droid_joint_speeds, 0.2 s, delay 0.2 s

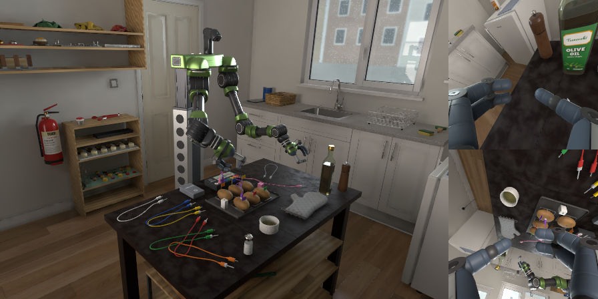R joints 62 58 51 60 -91 142, 528 -727 1062, 28 44 -85, -96 10 -26, 34, tips 0 -26 129, 12 25 131, -12 25 131. L joints -32 30 75 -8 -63 97, 735 -51 925, 76 39 -52, 9 -86 -51, 34, tips 0 26 129, 12 -25 131, -12 -25 131. Torso joints 588. Base. Camera 954 -1832 1549, -38 87 -32, 91 40 2

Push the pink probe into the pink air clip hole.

[0.00, -0.01, 0.02, 0.00, -0.01, 0.01, 0.74, 0.000, 0.000, 0.000, 0.000, 0.000, 0.000, 0.000, 0.000, 0.000, -0.12, 0.29, -0.44, 0.07, 0.13, 0.34, 0.73, 0.000, 0.000, 0.000, 0.000, 0.000, 0.000, 0.000, 0.000, 0.000, 0.000, 0.000, 0.000, 0.00]
